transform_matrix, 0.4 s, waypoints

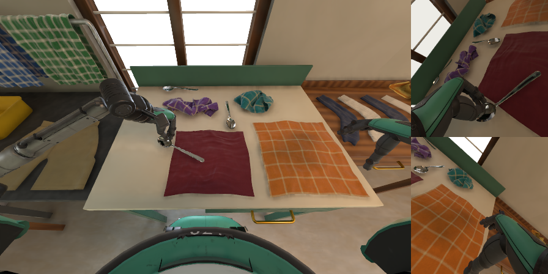R 335 -440 956, 0 0 -100, 100 0 0, 96, tips 15 -12 123, 21 106 124, 4 106 125, -13 107 122, -28 104 102. L 410 135 906, -15 8 -99, -85 50 17, 0, tips 15 -41 124, 24 -52 126, 7 -52 125, -10 -43 56, -22 -41 51. Base. Head 0 48. Camera 124 0 1302, 58 0 -81, 0 -100 0
right matrix: 0.000 1.000 0.000 0.335 1.000 0.000 0.000 -0.440 0.000 0.000 -1.000 0.956; gripper: 0.096; thumb: 0.015 -0.012 0.123; index: 0.021 0.106 0.124; middle: 0.004 0.106 0.125; ring: -0.013 0.107 0.122; little: -0.028 0.104 0.102
left matrix: -0.511 -0.846 -0.150 0.410 -0.860 0.505 0.081 0.135 0.007 0.170 -0.985 0.906; gripper: 0.000; thumb: 0.015 -0.041 0.124; index: 0.024 -0.052 0.126; middle: 0.007 -0.052 0.125; ring: -0.010 -0.043 0.056; little: -0.022 -0.041 0.051
base: 0.000 0.000 0.000
head: 0.001 0.839

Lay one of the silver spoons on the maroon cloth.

left matrix: -0.239 -0.946 -0.220 0.371 -0.971 0.234 0.045 0.088 0.009 0.225 -0.974 0.902; thumb: 0.018 -0.057 0.118; index: 0.021 -0.044 0.122; middle: 0.006 -0.044 0.121; ring: -0.010 -0.042 0.056; little: -0.021 -0.041 0.052
